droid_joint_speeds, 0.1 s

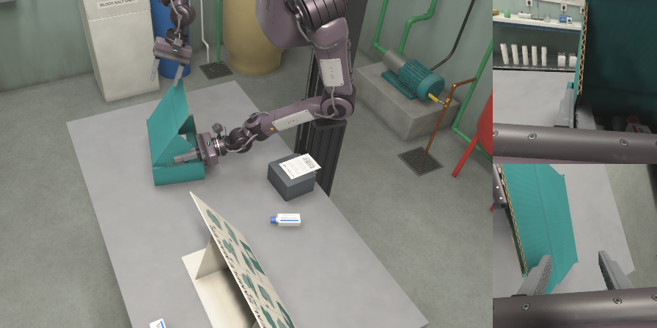R joints 49 39 -63 121 -84 -45 71, 425 -75 285, 38 18 -91, 93 -12 36, 62. L joints -22 3 -31 77 33 25 12, 427 95 103, 99 -1 -15, -1 -100 3, 2. Torso joints 933. Base. Camera 538 1153 1118, -22 -68 -70, -96 28 3

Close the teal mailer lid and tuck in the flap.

[0.19, 0.12, -0.58, 0.11, 0.40, 0.09, 0.08, 0.44, 0.02, -0.02, 0.01, -0.07, 0.00, 0.04, 0.02, 1.00, 0.015, 0.000, 0.000, 0.00]
